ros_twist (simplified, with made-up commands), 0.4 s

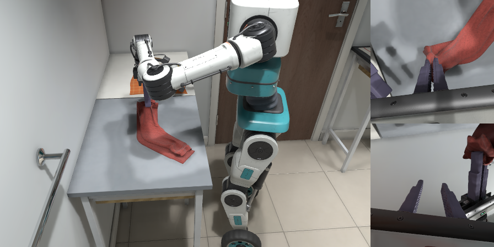R 500 -3 938, 78 62 7, -61 73 29, 44. L 447 103 889, 0 0 -100, -23 97 0, 6. Base. Camera 125 1096 1564, 13 -79 -60, -99 -16 0

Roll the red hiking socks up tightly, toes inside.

right_twist: {linear: {x: 0.000, y: 0.000, z: 0.000}, angular: {x: 0.00, y: 0.00, z: 0.00}}
right_gripper: {position: 0.044}
left_twist: {linear: {x: 0.151, y: -0.059, z: 0.117}, angular: {x: 0.00, y: 0.00, z: 0.50}}
left_gripper: {position: 0.004}
cmd_vel: {linear: {x: 0.000, y: 0.000}, angular: {z: 0.000}}
